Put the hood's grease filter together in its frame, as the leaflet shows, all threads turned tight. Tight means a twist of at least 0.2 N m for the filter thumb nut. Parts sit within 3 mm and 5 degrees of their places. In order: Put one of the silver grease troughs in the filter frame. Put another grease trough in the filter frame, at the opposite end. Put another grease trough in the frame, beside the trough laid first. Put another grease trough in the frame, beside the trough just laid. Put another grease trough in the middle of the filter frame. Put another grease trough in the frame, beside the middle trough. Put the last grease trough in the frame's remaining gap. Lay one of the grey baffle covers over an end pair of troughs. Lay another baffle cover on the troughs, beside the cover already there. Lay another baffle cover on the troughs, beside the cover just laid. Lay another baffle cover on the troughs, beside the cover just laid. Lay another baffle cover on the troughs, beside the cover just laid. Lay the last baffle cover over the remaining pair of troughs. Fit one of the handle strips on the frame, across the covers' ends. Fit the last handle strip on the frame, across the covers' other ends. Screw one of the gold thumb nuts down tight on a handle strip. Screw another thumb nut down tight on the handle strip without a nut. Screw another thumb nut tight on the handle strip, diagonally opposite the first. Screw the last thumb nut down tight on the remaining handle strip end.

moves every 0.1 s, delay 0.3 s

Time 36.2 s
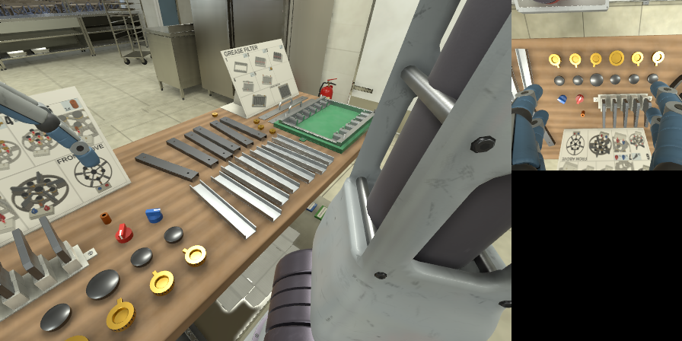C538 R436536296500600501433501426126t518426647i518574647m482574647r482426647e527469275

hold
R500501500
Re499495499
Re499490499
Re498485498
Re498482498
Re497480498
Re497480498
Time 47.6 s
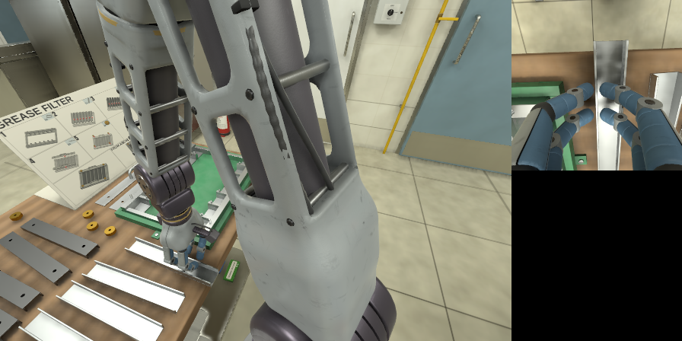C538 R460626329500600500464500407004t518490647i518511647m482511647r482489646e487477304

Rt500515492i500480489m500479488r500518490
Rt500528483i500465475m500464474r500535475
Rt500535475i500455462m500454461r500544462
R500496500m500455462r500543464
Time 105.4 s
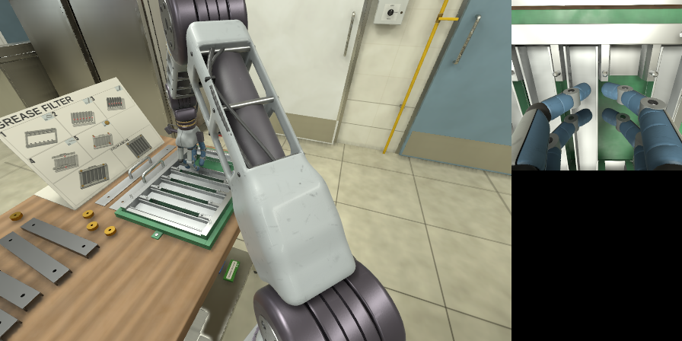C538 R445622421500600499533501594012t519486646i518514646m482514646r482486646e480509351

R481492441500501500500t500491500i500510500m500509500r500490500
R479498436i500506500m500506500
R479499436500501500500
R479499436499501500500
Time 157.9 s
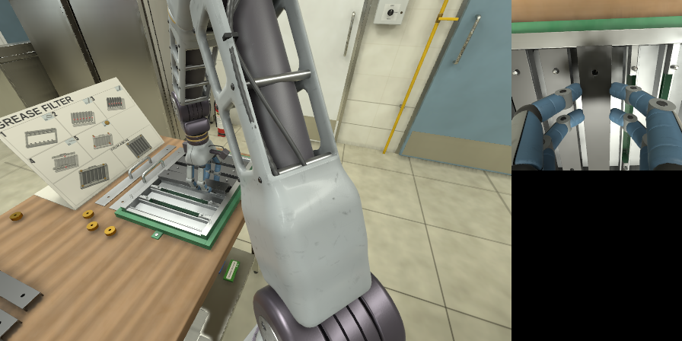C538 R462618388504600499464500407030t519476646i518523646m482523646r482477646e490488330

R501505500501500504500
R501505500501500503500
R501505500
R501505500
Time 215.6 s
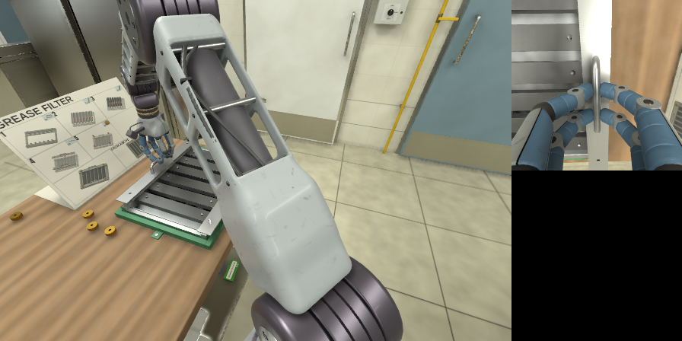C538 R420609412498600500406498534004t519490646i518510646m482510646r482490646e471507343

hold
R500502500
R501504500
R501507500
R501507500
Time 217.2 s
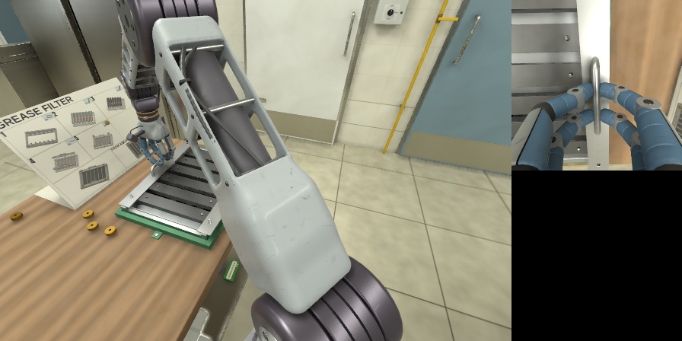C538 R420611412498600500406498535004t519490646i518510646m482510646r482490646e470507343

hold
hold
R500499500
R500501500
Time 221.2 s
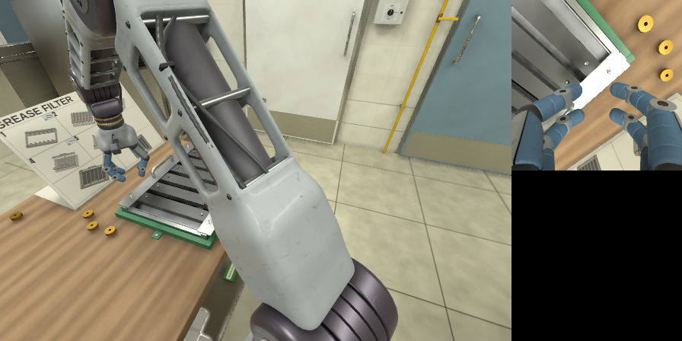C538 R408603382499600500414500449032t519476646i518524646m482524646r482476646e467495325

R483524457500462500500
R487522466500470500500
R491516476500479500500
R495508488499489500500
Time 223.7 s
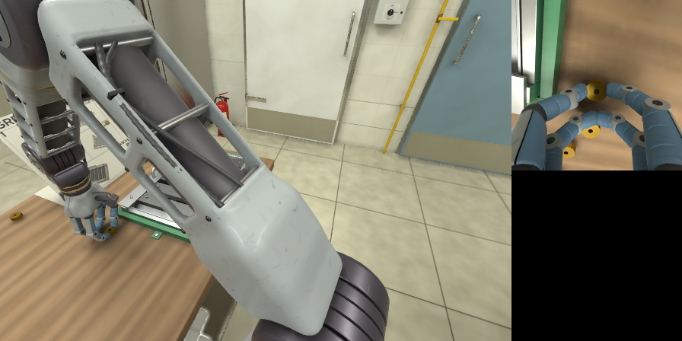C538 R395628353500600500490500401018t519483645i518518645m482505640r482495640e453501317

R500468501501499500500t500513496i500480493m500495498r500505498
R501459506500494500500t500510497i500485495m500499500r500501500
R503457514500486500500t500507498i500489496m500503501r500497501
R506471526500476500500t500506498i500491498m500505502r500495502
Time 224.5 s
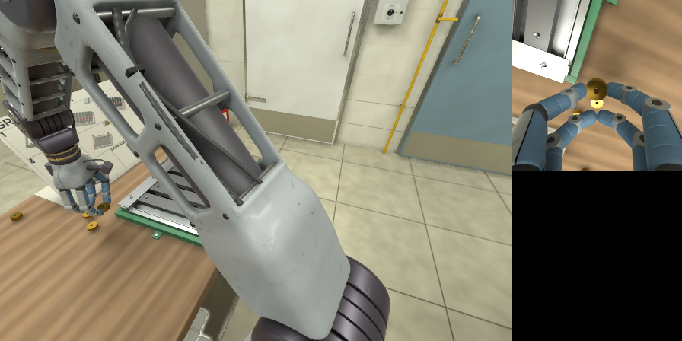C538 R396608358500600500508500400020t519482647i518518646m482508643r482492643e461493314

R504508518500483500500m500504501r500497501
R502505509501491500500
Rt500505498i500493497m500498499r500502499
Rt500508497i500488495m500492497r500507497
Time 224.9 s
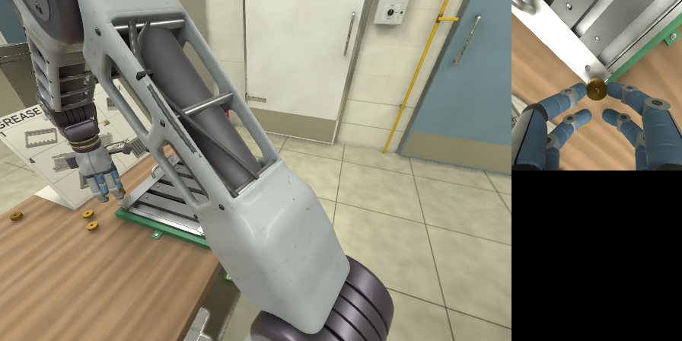C538 R400611371500600500549500413022t519481647i518519647m482515645r482485645e461497321

Rt500511496i500485494m500489496r500511496
Rt500512496i500483494m500489496r500511496
R502500501500499500500
R504500502500498500500t500510497i500486496m500499500r500501500
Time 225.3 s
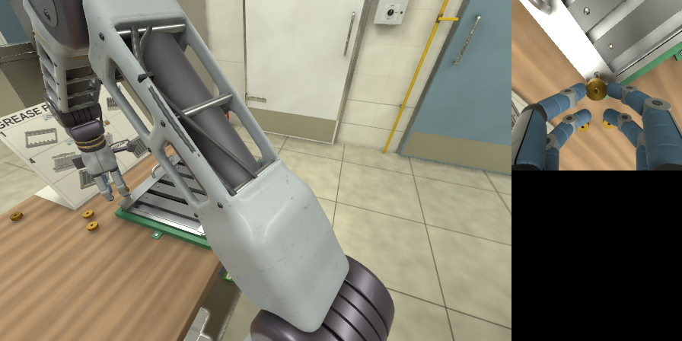C538 R400612373500600500556500417021t519482646i518518646m482514645r482486645e461498323

R506501503t500507498i500489497m500503502r500497502
R505503502500501500500t500505498i500492497m500505502r500494502
R504504502t500504499i500494498m500506502r500493502
R502505501t500503499i500495499m500506502r500494502
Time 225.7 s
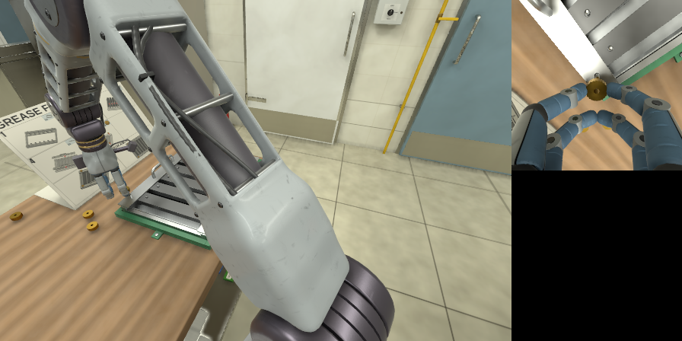C538 R401612374500600500557500418020t519482646i518518646m482507642r482493642e461498323

R501505501i500496499m500505502r500495502
R501505500t500503499i500497499m500504501r500496501
R501505500t500502499m500503501
R500506500i500497499m500503500r500498500
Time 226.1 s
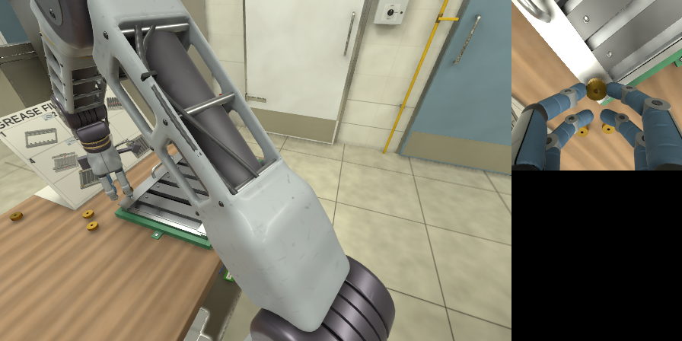C538 R402613374500600500556500417021t519481647i518519647m482512645r482487645e462498324

R500506500t500504499i500494499m500499500r500501500
R500505500t500507498i500490497m500494498r500506498
R499504502500513500500t500514495i500481492m500485494r500515494
R498503506500537500500t500521491i500470485m500476488r500524488
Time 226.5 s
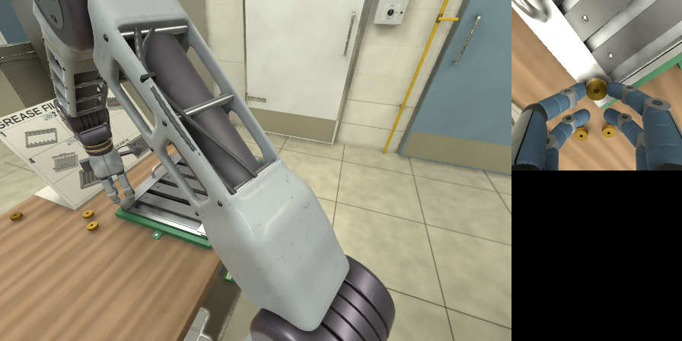C538 R403616374500600500556500417022t519481647i518519647m482517646r482483646e461499324

R498501508500556500500
R499500509500563500500t500517492i500475488m500490495r500510495
R501500509499564500500t500514494i500479491m500494497r500506498
R503500509499564500500t500513495i500482493m500496499r500503499
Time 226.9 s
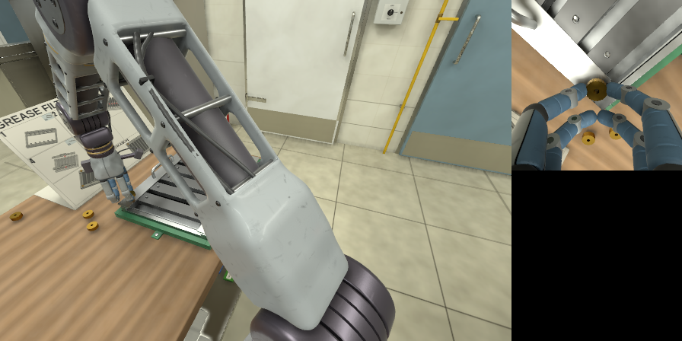C538 R402617375500600500537500407019t518483646i518518646m482506642r482494641e460500325

R505500508500563500500t500512495i500483493m500498499r500503499
R507500506500563499500i500484494m500498499r500502499
R508500505500564500500t500511495m500498499
R509501503499564500500t500511496
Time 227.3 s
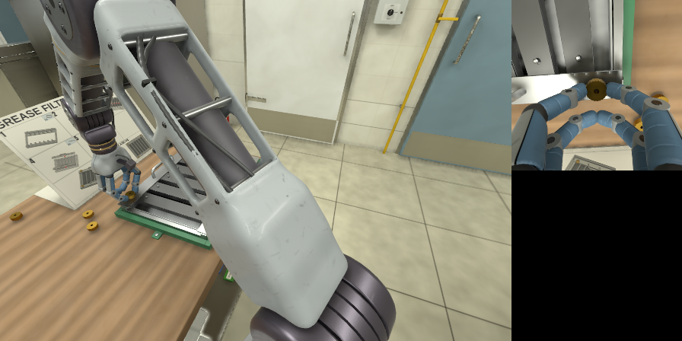C538 R402617379500600500451500413019t518482646i518518646m482506642r482494642e460502327

R510500501500564500500t500513496i500483494m500496499r500503499
R509500499499563499500t500515494i500480492m500493497r500507497
R509500496500563499500i500479492
R508500495500564500500t500514495i500481493m500495498r500505498
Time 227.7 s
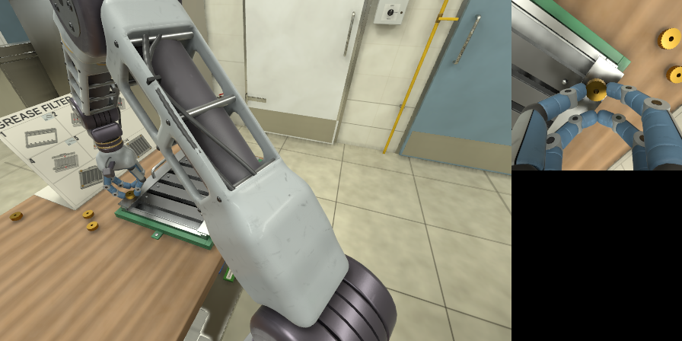C538 R406617381499600500401499483020t518482646i518518646m482507642r482493642e462501328

R506500493500564500500t500512496i500484494m500497499r500502499
R505501492499564500500t501510496i500485494m500499499r500501500
R503500491499564499500t501509496i500487495m500501500r500499500
R501500490500564499500t501508497i500488496m500502501r500498501
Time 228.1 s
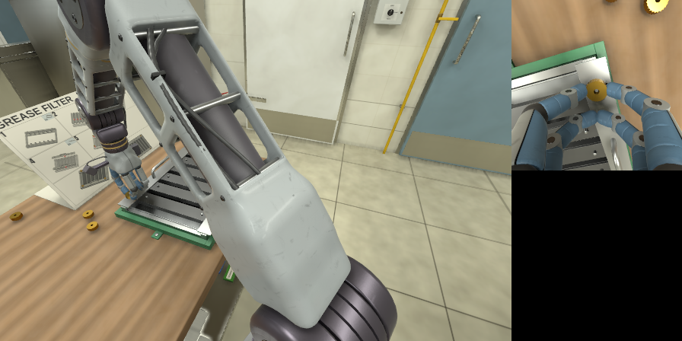C538 R409617380500600500425500566019t518482646i518518647m482506642r482494642e464499328

R498500490500563499500
R496500491500563500500t500512496i500484494m500496499r500504499
R495501492500564500500t500513495i500482493m500494497r500506497
R493500493500564500500t500512495r500505498
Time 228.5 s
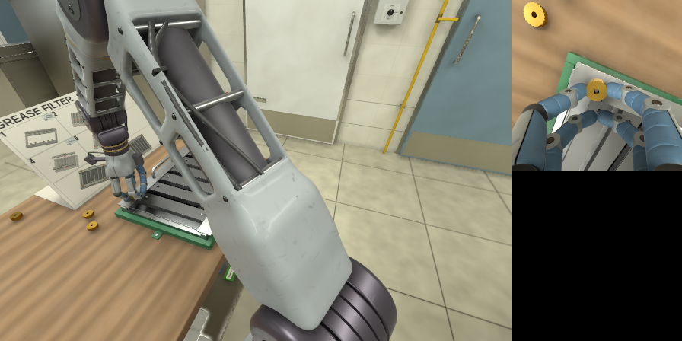C538 R411617376500600500504500600020t519482646i518518646m482508643r482492642e465497326

R492500495499564500500t500511496i500484494m500498499r500502499
R491500497499564500500t500509497i500486495m500500499r500501500
R490500499500564499500m500501500r500499500
R490501501500563499500
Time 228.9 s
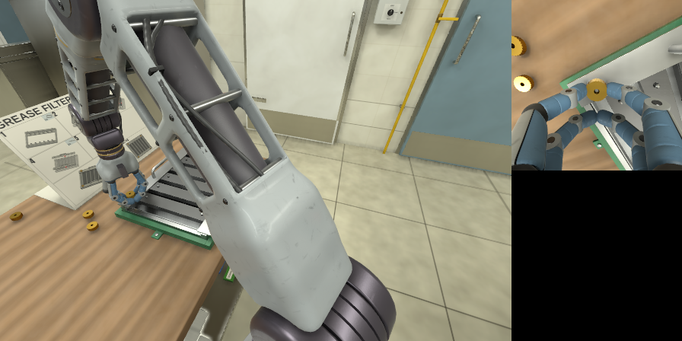C538 R409617373500600500580500560020t518483646i518518647m482506642r482494642e464497324

R492501502500550500500i500487495
R496500501500527500500i500486495m500499500r500501500
Rt500510496i499485494m500498499r500502499
Ri499484494m500497499
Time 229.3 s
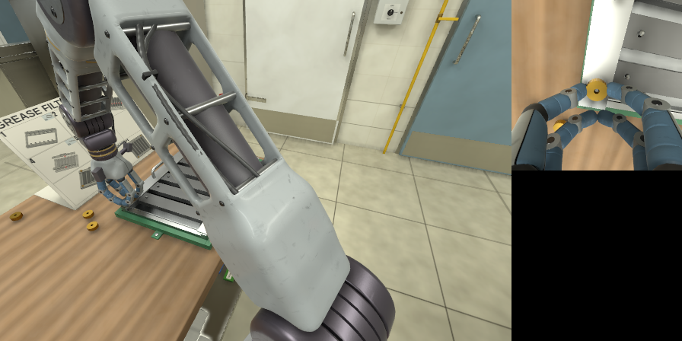C538 R405617373500600500597500475020t518482646i518519647m482508642r482493642e462498324

Rr500502499
R501500500500496500500t500508497i500488496m500498499
R504500499500475501500t500503499i500496499m500499500r500501500
R507500498500453501500t500499500i500501500m500501500r500499500
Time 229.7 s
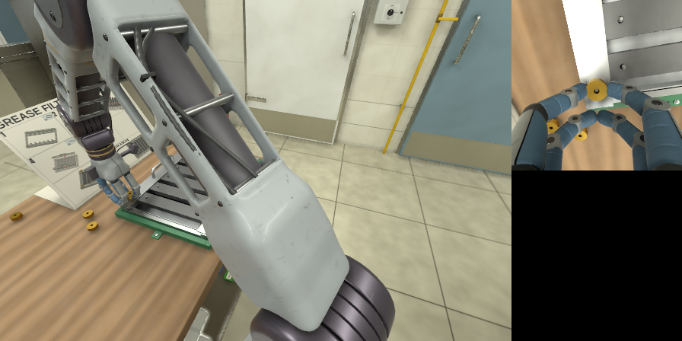C538 R404617373500600500588500453020t518482646i518518646m482507642r482493642e461499324

R510500499500440500500
R510501501500437500500t500499500i500501500m500502500r500499500
R509500503500436500500t500499500m500502500r500498500
R508500505500436500500t500498500i500503500m500504501r500496501
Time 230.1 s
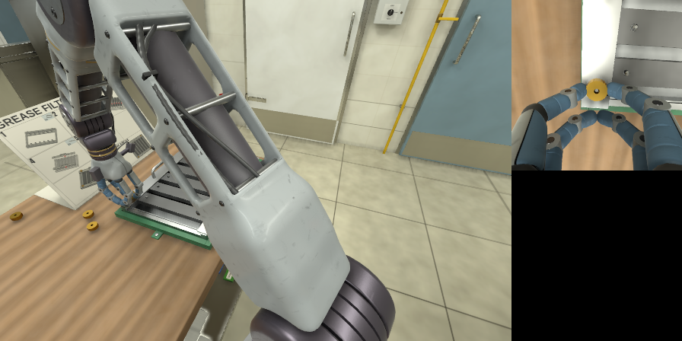C538 R405617372499600500599501483022t518481647i518519647m482507642r482493642e462498324

R507500507500436501500t500496500i500504500
R506500508500436501500t500497500m500504501r500496501
R503500509500436501500t500499500i500501500m500508502r500492502
R501500510501436500500m500509503r500491503
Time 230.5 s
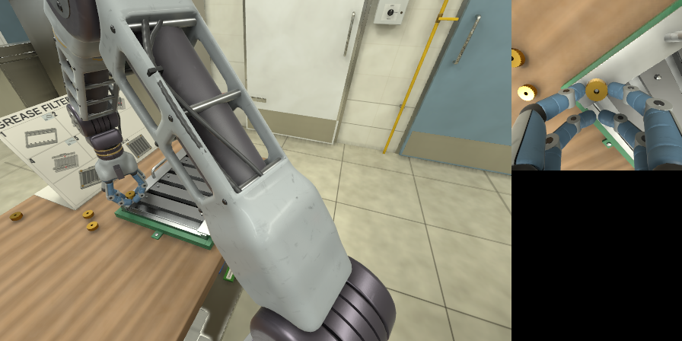C538 R409617373500600500575500566026t518479647i518521647m482509643r482491642e464497324

R499501510501436500500m500508503r500492503
R497500509500436500500m500506502r500494502
R494500508500437500500
R493500507500437501500
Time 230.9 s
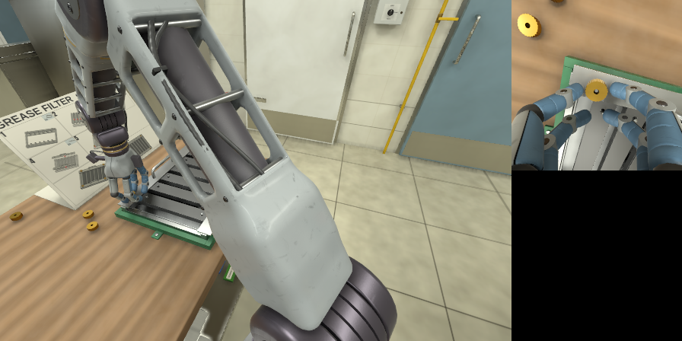C538 R411618377499600500496500600031t518477647i518524647m482517645r482483645e465497326

R492500505500436501500
R491500503500436500500
R490500501501436500500
R490500499501437501500
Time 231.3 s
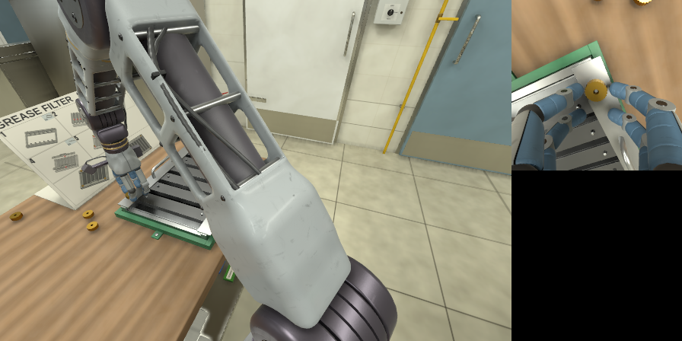C538 R409618380500600500420500560030t518477647i518523647m482522647r482478646e464499328

R491500497500437501500
R492500495500436500500
R493501493500436500500
R495500492500436500500t500502500i500498500m500498500r500502500
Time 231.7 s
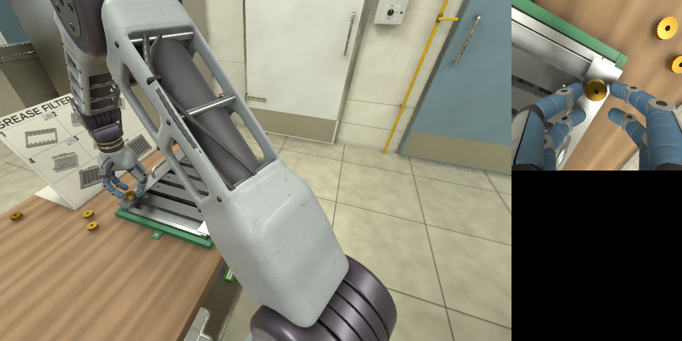C538 R405618381500600500403500475030t518477647i518523647m482522647r482478647e462501328

R497500491500437501500t500506500i500495500m500495500r500505500
R499500490501437501500i500495500
R501500490501436501500t500504500i500495500m500496500r500504500
R502500491500444500500t500508497i500489496m500490496r500510496
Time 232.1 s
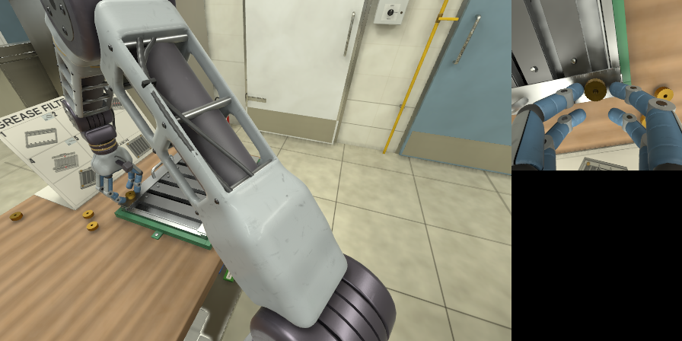C538 R402618378500600500459500409030t518477647i518523647m482522647r482478647e460502327

R501500498500486500500t500517492i500478490m500479490r500521490
R498500505500532500500t500520490i500475487m500476488r500524488
R498499509500558500500t500518492i500478490m500485493r500515493
R500499510499563499500t500514495i500483494m500495499r500505499
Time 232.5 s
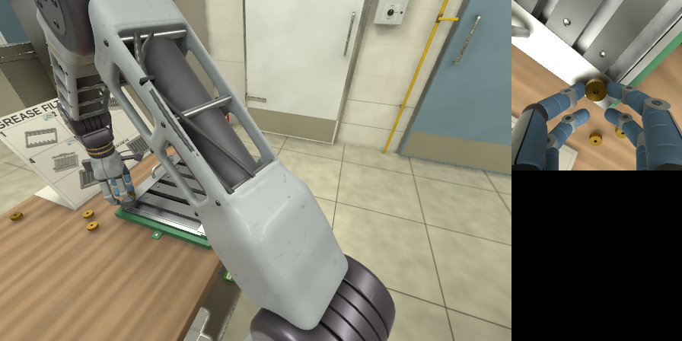C538 R402618375500600500542500409022t519481647i518518647m482516646r482484646e460500325

R502499509499564499500t500516494i500480492m500492497r500508497
R504499508500564499500t500518493i500477491m500490496r500510496
R506499507500564500500i500477490m500489495r500511495
R508500506500564500500t500516494i500480492m500492497r500508497
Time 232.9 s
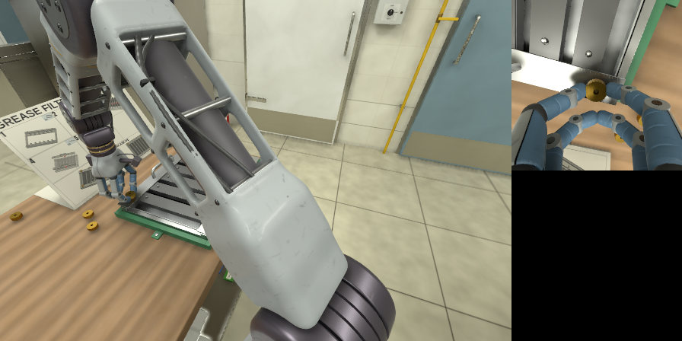C538 R402618378500600500483500401019t519482646i518517646m482506642r482494641e460501327

R509499504500564500500t500514495i500483494m500495498r500505498
R509499502500564499500t500511496i500486495m500498499r500502499
R509500500499564499500t500509497i500489496m500501500r500499500
R509500498499564500500t500507497i500492497m500503501r500497501
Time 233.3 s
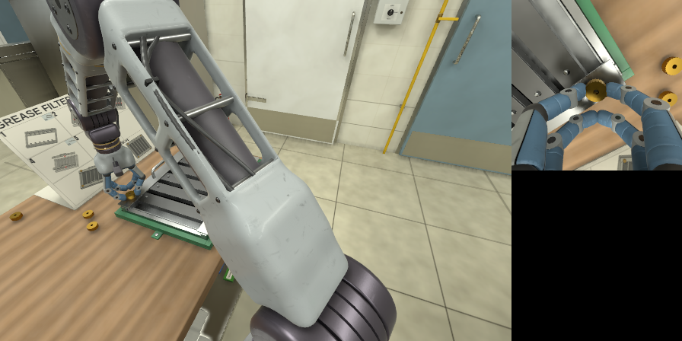C538 R404618381499600500412499452019t518482647i518517646m482506642r482494642e461502328

R509499496500563500500t500506498i500494498m500504502r500496502
R508499494500563499500m500504502r500496502
R506500492499564499500t500508497i500490496m500499500r500501500
R504500491499564500500i500489496
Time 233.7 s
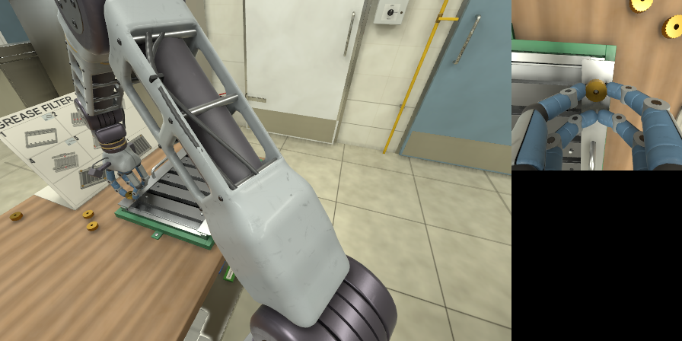C538 R408618381500600500407500538020t518482647i518518647m482508643r482493643e463500328

R502500490500564500500r500502499
R500499490500564499500i500490497
R498499491500564499500
R496500491500563500500
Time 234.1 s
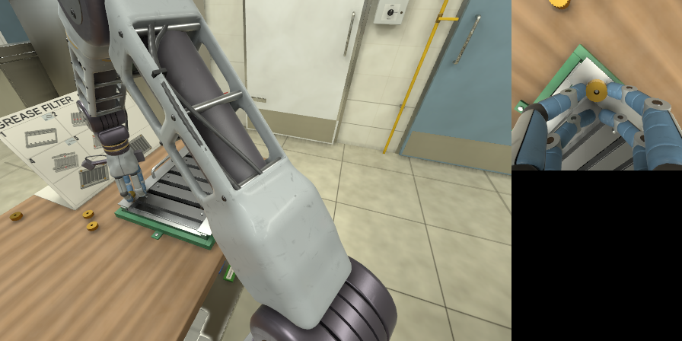C538 R411618378500600500471500596020t518482647i518519646m482509644r482491644e465498327

R494500492500563500500t500507498m500501500r500499500
R493500494499564500500
R492500496499564500500i500491497
R491500497500564500500t500505498i500493498
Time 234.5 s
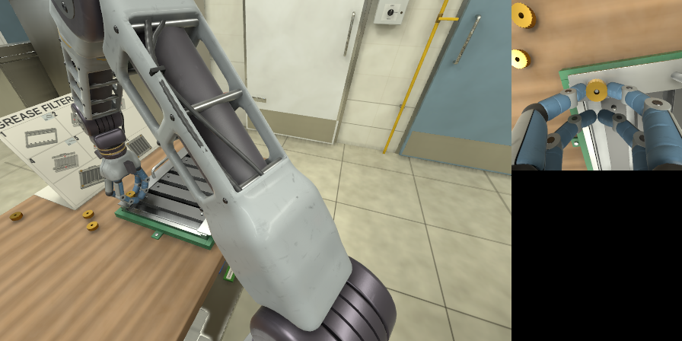C538 R410618374500600500556500583021t518482647i518519647m482508644r482492643e464497325

R490500499500564499500t500502499i500498499
R491500501500560499500t500500499i500501500
R494500501500539500500t500499500
R498500500500516500500i500501500m500501500r500499500
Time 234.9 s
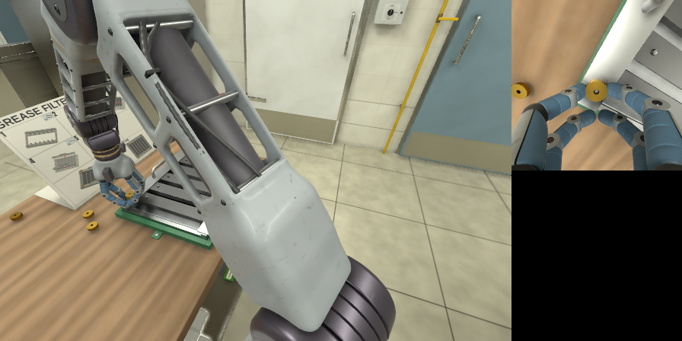C538 R407618372499600500600501508021t518482647i518518646m482509644r482491643e463497324

Rt500499500i500501500m500502500r500498500
Rt500498500i500503500m500504500r500496500
Rt500496500i500504500m500509502r500491502
Ri500503500m500510502r500490502
